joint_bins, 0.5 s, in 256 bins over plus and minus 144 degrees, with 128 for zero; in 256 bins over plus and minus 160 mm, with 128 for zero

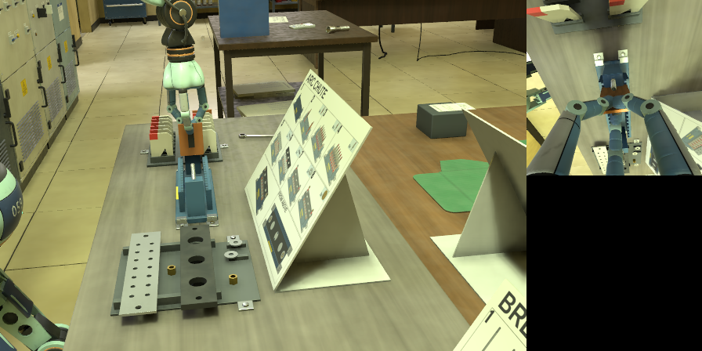R joints -11 22 109 -6 41 53, 451 82 133, 3 -4 -100, 80 -60 5, 4, tips 0 -8 145, 6 1 142, -13 10 146. Torso joints 283. Base. Camera 448 -1238 530, 12 92 -37, 99 -14 -3

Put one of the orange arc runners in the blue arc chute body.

128 129 128 128 126 128 6 128 128 128 128 128 128 128 128 128 128 128 128 128
